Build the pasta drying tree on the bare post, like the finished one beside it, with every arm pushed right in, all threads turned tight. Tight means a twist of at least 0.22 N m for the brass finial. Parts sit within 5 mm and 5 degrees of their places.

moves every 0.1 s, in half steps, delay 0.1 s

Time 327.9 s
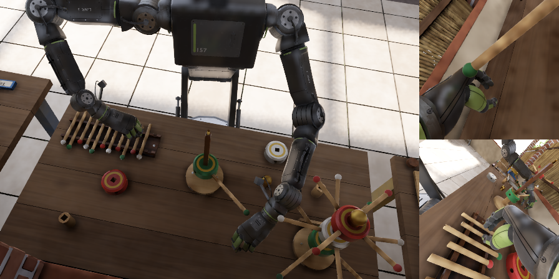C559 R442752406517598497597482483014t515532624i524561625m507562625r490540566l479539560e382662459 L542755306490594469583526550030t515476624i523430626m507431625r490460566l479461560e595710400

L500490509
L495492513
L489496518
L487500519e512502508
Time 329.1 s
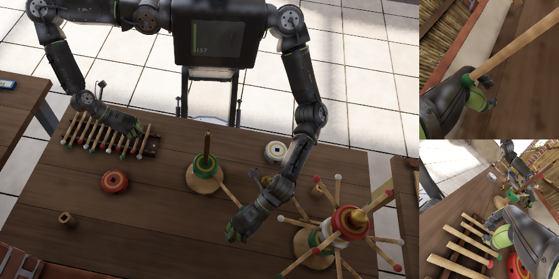C559 R442752405517598497597483483014t515532624i524561625m507562625r490540566l479539560e382662459 L536754313489595470583525550030t515476624i523430626m507431625r490460566l479461560e599712403

L496502506
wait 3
L494504507
L492504510
L488506517
L485506520
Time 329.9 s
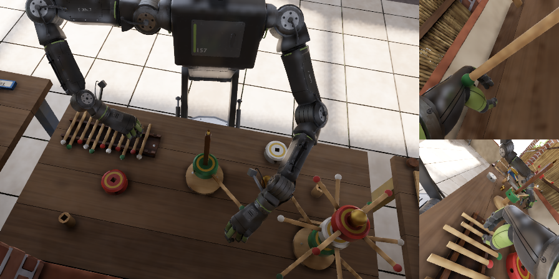C559 R442752405517598497597483483014t515532624i524561625m507562625r490540566l479539560e382662459 L536754313489595470583525550030t515476624i523430626m507431625r490460566l479461560e599712403

L487506519
L491506513
hold
L492504510
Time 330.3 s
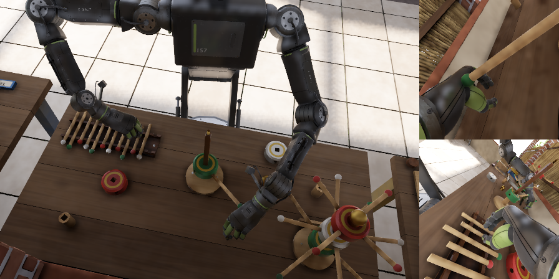C559 R442752405517598497597483483014t515532624i524561625m507562625r490540566l479539560e382662459 L535755315488595471582526550030t515476624i523430626m507431625r490460566l479461560e599713404

hold
hold
hold
R493502503 L494504505
R487506506 L496502502
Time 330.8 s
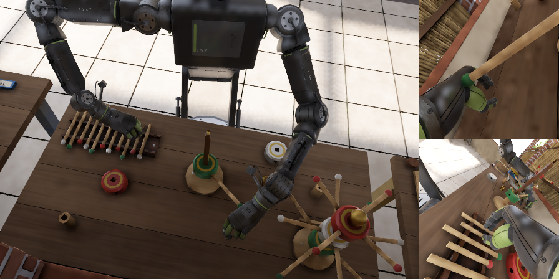C559 R442752405517598497597483483014t515532624i524561625m507562625r490540566l479539560e382662459 L535755316488595472583526550030t515476624i523430626m507431625r490460566l479461560e599713404

R479514507 L504498494
R473518508 L511488486
R478524505 L519464485
R490526502 L524444489
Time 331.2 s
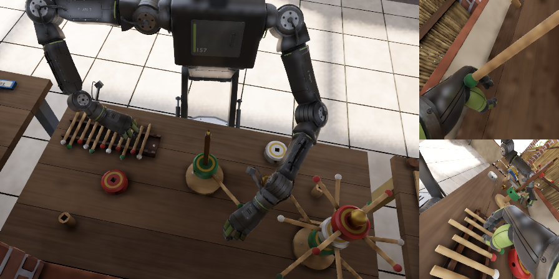C559 R437755407517598497597482483014t515532624i524561625m507562625r490540566l479539560e382662459 L535754314489595470583525550030t515476624i523430626m507431625r490460566l479461560e599712403

R501526502 L514434498497498497500
R501526502 L499430507496498500500
R501520502500502500500 L483430512494498501500
R500512500t500505500i500496500m500496500 L473428519493498503500
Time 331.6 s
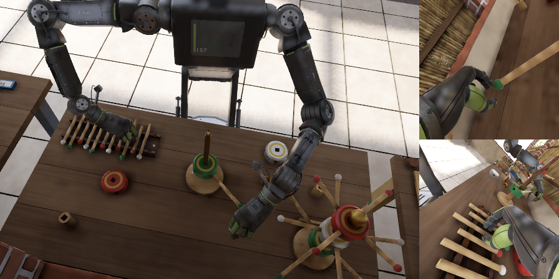C559 R436760407517598497597482483014t515532624i524561625m507562625r490540566l479539560e382666458 L538740313490594467582526550030t515476624i523430626m507431625r490460566l479461560e603708402

L471420533496498511500
Ri500495500m500495500 L476412548498498521500
R501500502t500502499i500499499m500499499r500500499 L495418571502500534500
Rt501507497i499497498m499498498r500500498l500500498 L517430587507502545500
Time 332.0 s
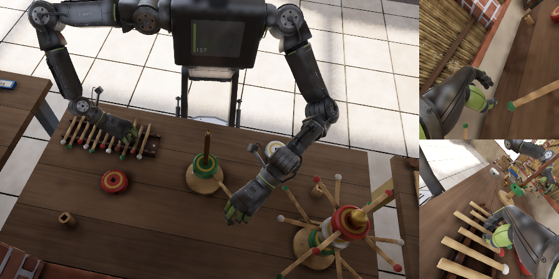C559 R436762407518598497597482482009t515535625i524559626m507559625r490540566l479539560e382667458 L532722320483592464579534550030t515476624i523430626m507431625r490460566l479461560e607707403

Rt501512496i499495498m499496498r500500497l500500497 L543444595509504549500
Rt501512496i499494498m499495498r500500497 L559458596508506547500
Rr500500497l501500497 L566466593506506543500
Rr500500497 L568470586505504535500
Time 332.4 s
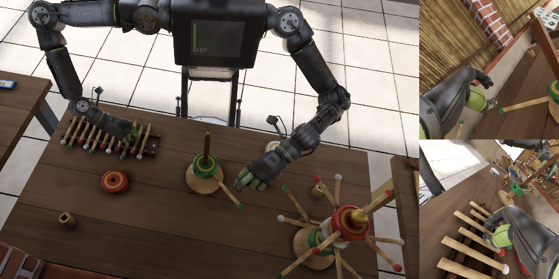C559 R436762407517598497597482482007t515537624i524559625m506559625r490540564l479539557e382667458 L539709340453583469565556551030t515476624i523430626m507431625r490460566l479461560e623709420

Rr500500497l501501498 L565472576501502526500
Rr500500497l500500498 L564472568498500519500
L562468564495498513500
Rr500501497l500500498 L557466558494498507500
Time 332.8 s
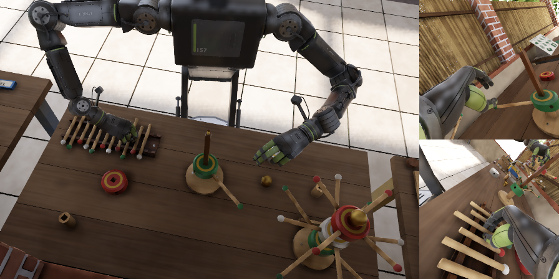C559 R436762407517598497597482482007t515537624i524559625m506559625r490540560l479540555e382667458 L552701358437572471553568550030t515476624i523430626m507431625r490460566l479461560e636705442

L549466550493498503500
L542470540494496501500
Rr500501499l500501499 L529480526495496498500
L517488514
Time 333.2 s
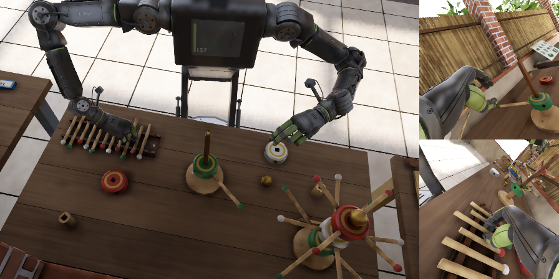C559 R436762407517598497597482482007t515537624i524559625m506559625r490541558l479540553e382667458 L563694369435568466550572548030t515476624i523430626m507431625r490460566l479461560e640701458

hold
Rm500494498r499501499l500501499
L502502499
hold
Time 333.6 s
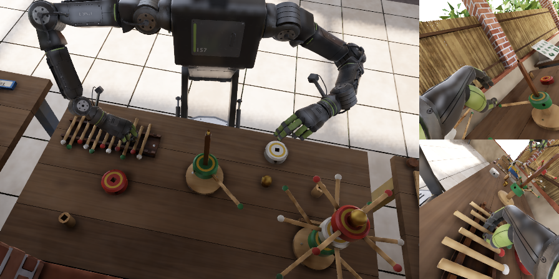C559 R436762407517598497597482482007t515537624i524559625m506559625r490542557l478541552e382667458 L565692371436568464550572547030t515476624i523430626m507431625r490460566l479461560e641701461

hold
hold
L501502497
hold
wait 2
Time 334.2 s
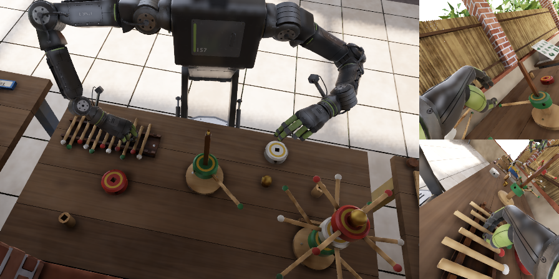C559 R436762407517598497597482482007t515537624i524559625m506559625r490542556l478542551e382667458 L565692370436568464550572548030t515476624i523430626m507431625r490460566l479461560e640701461

R500496500
R500486500
R502470499500498500500
R505456498499494503500
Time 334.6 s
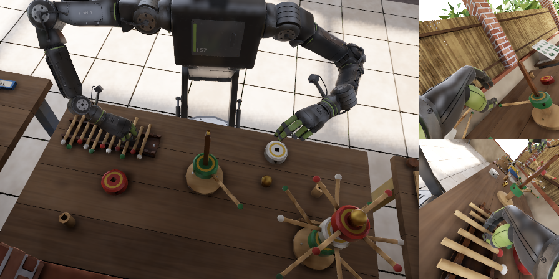C559 R436760407517598497597482482007t515537624i524559625m506559625r490542556l478542551e382666458 L565692370436568464550572547030t515476624i523430626m507431625r490460566l479461560e640701461

R515452493496484506500
R527452488494472507500
R544456485492458510500
R557464485486450513500
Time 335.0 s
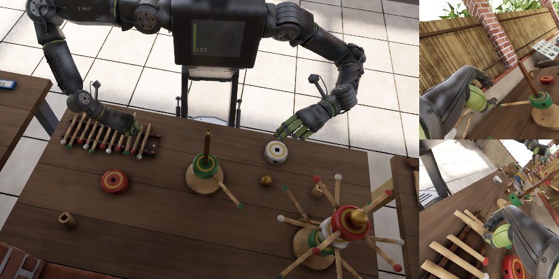C559 R441749405513599496599486499007t515537624i524559625m506559625r490542556l478542551e382662459 L565692370436568464550572547030t515476624i523430626m507431625r490460566l479461560e640701461

R569472488482448515500
R578476493480446514500e513566450
R584480497477446513500e521572440
R590484499476446509500e530576431
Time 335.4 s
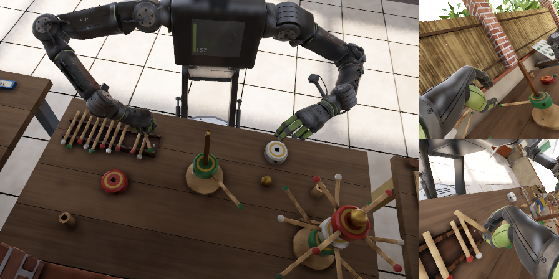C559 R456743402506599486592500539007t515537624i524559625m506559625r490542556l478542551e383676451 L565692370436568464551572547030t515476624i523430626m507431625r490460566l479461560e640701461

R594488503475448507500
R599490505473448508500
R602492506472450506500
R604494507471450504500
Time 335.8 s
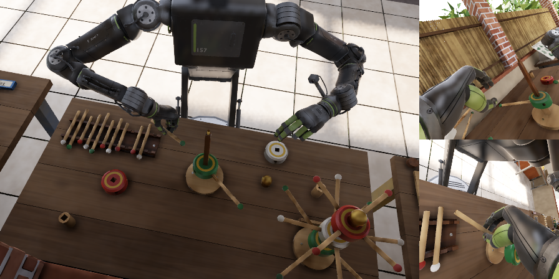C559 R478740402509595470569516571007t515537624i524559625m506559625r490542556l478542551e392693434 L565692370436568464550572548030t515476624i523430626m507431625r490460566l479461560e641701461

R604494507473450503500
R606496507471450504500
R605498505469452503500
R606498502469452503500
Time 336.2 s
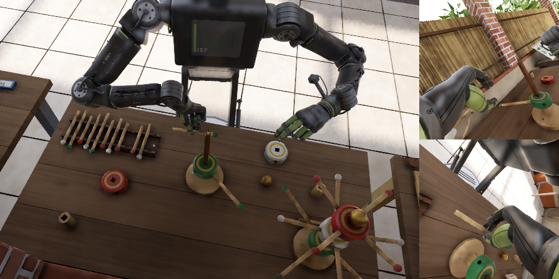C559 R502739402520587455537536586007t515537624i524559625m506559625r490542556l478542551e412705414 L565693370436568464550572548030t515476624i523430626m507431625r490460566l479461560e641701461

R605496498468452502500
R603496495466452502500
R597496491463454501500
R593496486462454500500
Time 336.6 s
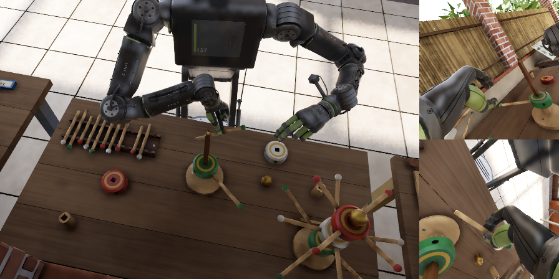C559 R525737400537574444505558581007t515537624i524559625m506559625r490542556l478542551e437707399 L565693370436568464550572548030t515476624i523430626m507431625r490460566l479461560e641701461

R579496481464460499500
R561500479467466500500
R532506479476476500500
R505510478486486498500
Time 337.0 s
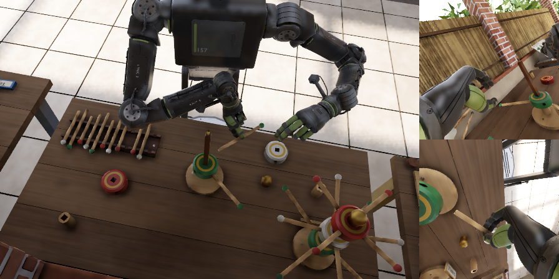C559 R542737395553559440484577561007t515537624i524559625m506559625r490542556l478542551e453703392 L565693370436568464550572548030t515476624i523430626m507431625r490460566l479461560e641701461

R486512480493494499500
R480510485
R485506491
R492504497
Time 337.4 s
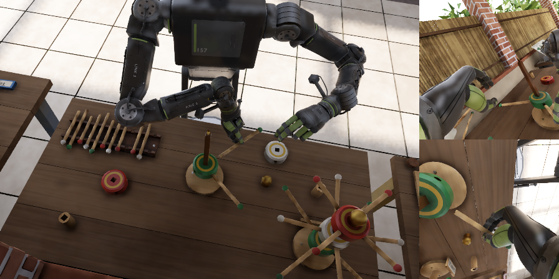C559 R540739391556556439481580557007t515537624i524559625m506559625r490542556l478542551e450702392 L565693370436568464550572548030t515476624i523430626m507431625r490460566l479461560e640701461

hold
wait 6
R496500502
hold
hold
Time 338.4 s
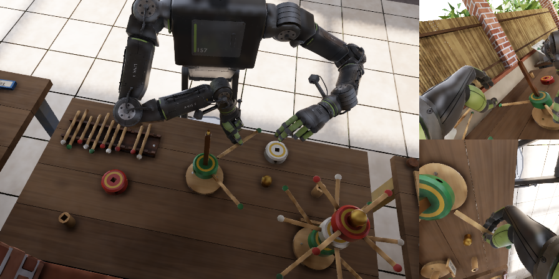C559 R539739391556556439481580557007t515537624i524559625m506559625r490542556l478542551e449702392 L565693370436568464550572548030t515476624i523430626m507431625r490460566l479461560e640701461

hold
R497500499
R495500498
R494500496
R493500494
